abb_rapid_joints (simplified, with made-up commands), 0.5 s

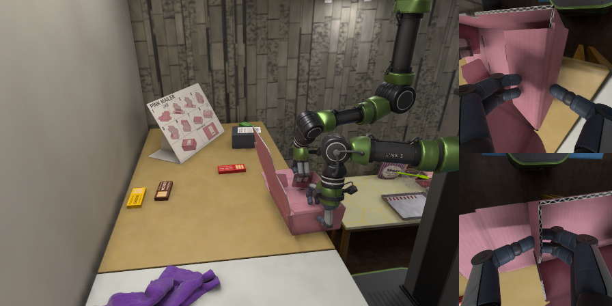R joints -10 -7 95 -28 -89 -78, 439 -189 36, 6 21 -98, -2 98 21, 0, tips 0 -8 128, 12 7 130, -12 6 131. L joints -22 0 92 -12 -92 -67, 463 30 62, 7 -47 -88, 2 88 -47, 40, tips 0 29 129, 12 -28 130, -12 -29 131. Torso joints 755. Base. Camera 809 766 643, -11 -90 -43, -99 14 -4
T_ROB_R: MoveAbsJ [-10.2,-6.6,94.7,-28.5,-88.9,-78.5], v10, fine, tool0;
T_ROB_R: g_MoveTo 0.0;
T_ROB_R: Set_thumb [0.0,-7.9,128.3];
T_ROB_R: Set_index [11.5,7.2,129.7];
T_ROB_R: Set_middle [-11.5,6.2,130.5];
T_ROB_L: MoveAbsJ [-21.9,-0.1,91.6,-12.3,-91.7,-66.9], v10, fine, tool0;
T_ROB_L: g_MoveTo 40.2;
T_ROB_L: Set_thumb [0.0,29.1,129.0];
T_ROB_L: Set_index [11.5,-27.8,130.5];
T_ROB_L: Set_middle [-11.5,-28.6,130.8];
Set_torso [755.3];
Set_base [0.0,0.0,0.0];

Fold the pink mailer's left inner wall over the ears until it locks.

T_ROB_R: MoveAbsJ [-10.1,-6.2,93.9,-28.5,-88.4,-78.4], v10, fine, tool0;
T_ROB_R: Set_thumb [0.0,1.0,121.8];
T_ROB_R: Set_index [11.5,0.4,125.7];
T_ROB_R: Set_middle [-11.5,-1.2,125.4];
T_ROB_L: MoveAbsJ [-23.6,1.0,90.0,-15.4,-93.4,-65.4], v30, fine, tool0;
T_ROB_L: g_MoveTo 33.8;
T_ROB_L: Set_thumb [0.0,25.1,129.0];
T_ROB_L: Set_index [11.5,-26.8,130.5];
T_ROB_L: Set_middle [-11.5,-23.6,130.8];
